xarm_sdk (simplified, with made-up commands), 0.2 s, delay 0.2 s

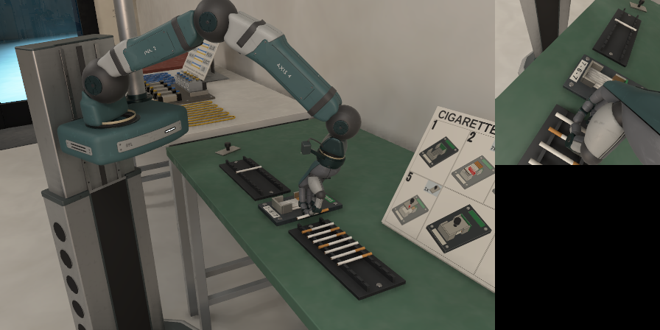R 562 154 40, 24 -44 -86, -81 40 -43, 0, tips 18 36 106, 19 53 108, 7 43 69. Base. Camera 1107 -672 590, -61 69 -38, 76 64 -6
arm.set_servo_cartesian([561.6, 154.0, 40.2, -153.3, -15.1, -124.0])
arm.set_gripper_position(0)
arm.move_thumb(17.6, 36.3, 106.0)
arm.move_index(19.0, 52.6, 107.9)
arm.move_middle(6.6, 43.4, 68.7)
base.move(0.0, 0.0, 0.0)

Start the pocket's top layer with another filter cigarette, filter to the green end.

arm.set_servo_cartesian([562.2, 154.6, 42.6, -153.3, -15.2, -124.1])
arm.move_thumb(17.6, 38.4, 105.0)
arm.move_index(18.9, 50.7, 106.6)
arm.move_middle(6.6, 43.4, 68.5)
